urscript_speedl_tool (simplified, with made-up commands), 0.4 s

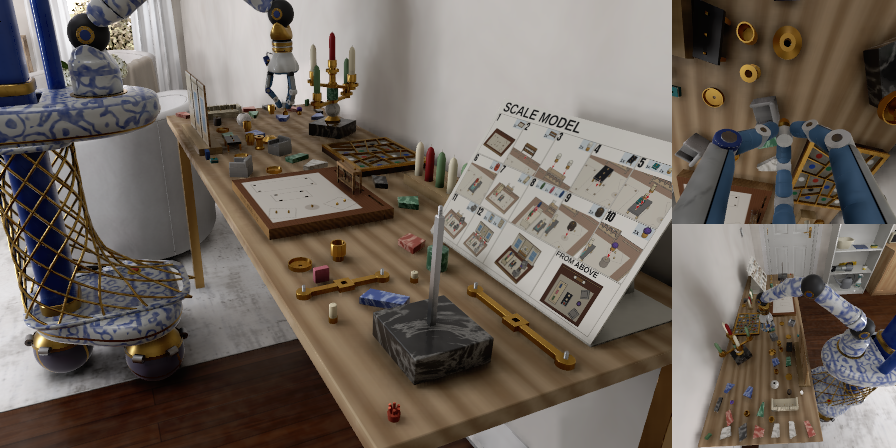R -154 327 1640, 1 100 0, 99 -1 14, 16, tips 0 -16 147, 14 8 147, -14 8 146. Base. Camera 1231, 0 40 92, 100 0 0

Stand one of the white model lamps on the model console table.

speedl(in_tool([-0.003, 0.004, 0.002, 0.01, 0.01, 0.00]), a=5)
rq_move(252)
set_thumb([0.000, 0.000, 0.000])
set_index([0.000, 0.000, 0.000])
set_middle([0.000, 0.000, 0.000])
set_base([0.012, -0.226, 0.005])
